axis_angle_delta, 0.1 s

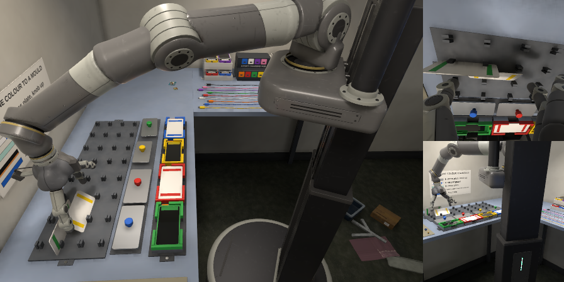R 615 381 71, -10 -13 -99, 45 -89 7, 148, tips 0 -87 176, 30 124 158, 0 85 178, -30 125 157. Base. Camera 82 784 712, 24 -77 -59, -95 -32 4

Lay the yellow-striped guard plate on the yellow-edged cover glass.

position: 0.0 -0.1 -1.6; gripper: 14.8; thumb: 0.0 0.0 0.0; index: 0.0 0.2 -0.2; middle: 0.0 0.0 0.0; ring: 0.0 0.0 0.0
base: 0.0 0.0 0.0
